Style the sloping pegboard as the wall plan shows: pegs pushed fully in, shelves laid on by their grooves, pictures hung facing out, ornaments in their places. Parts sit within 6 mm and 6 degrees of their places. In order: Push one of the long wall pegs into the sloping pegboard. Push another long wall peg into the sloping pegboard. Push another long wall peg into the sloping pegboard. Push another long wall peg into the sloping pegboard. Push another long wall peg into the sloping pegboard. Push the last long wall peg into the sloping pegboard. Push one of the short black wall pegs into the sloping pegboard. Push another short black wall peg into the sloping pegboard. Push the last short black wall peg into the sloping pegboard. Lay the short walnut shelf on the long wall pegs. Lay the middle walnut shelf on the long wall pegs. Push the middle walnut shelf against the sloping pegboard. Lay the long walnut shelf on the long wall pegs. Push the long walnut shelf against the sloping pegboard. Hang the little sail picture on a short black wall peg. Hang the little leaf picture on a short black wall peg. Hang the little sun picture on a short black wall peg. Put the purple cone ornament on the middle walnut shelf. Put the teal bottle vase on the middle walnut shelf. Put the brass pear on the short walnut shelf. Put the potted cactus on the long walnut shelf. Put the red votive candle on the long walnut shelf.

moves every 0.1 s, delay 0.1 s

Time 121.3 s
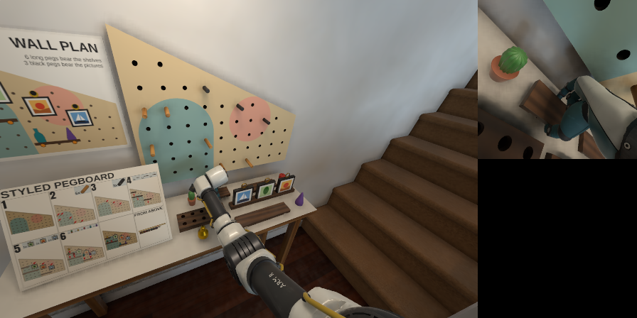C531 R481651413521597513458497591035t515511624i515578625m506544563r490541557l478542551e510610311 E460526

R498488490502500497500t501522497i502480496r500501499
R495479482503501493500t501525496i502478495r500502499
R492464476503502493500t502527496i503476495
R491451474502503494500t502527495
R486443474i502475494
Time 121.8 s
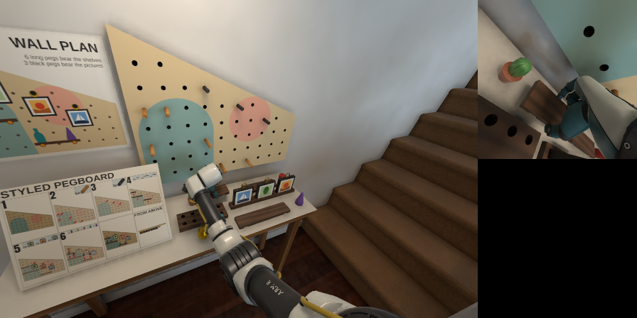C531 R478634403531594516461497592035t514511624i516578625m506545563r490543556l478542551e507614306 E460526

R480443475499502499500
R475443476498502500500
R473442475t502525496i503476495
R474442475498501499500
R475442476t501523497i503478496
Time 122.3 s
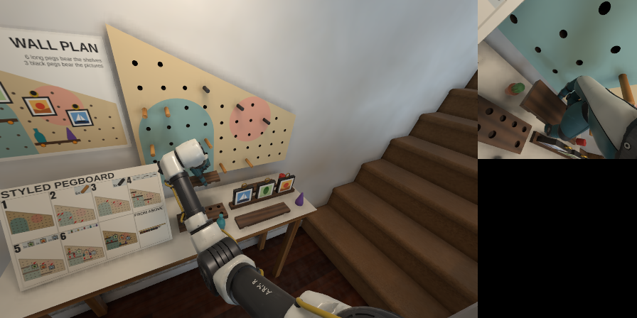C531 R467608392531594514463499593035t515511624i515578625m506545563r490543556l478542551e492605305 E460526

R475441476499500500500i502479496
R476441476t501522497
R478441476500499500500
R478441477
R478441478500499500500
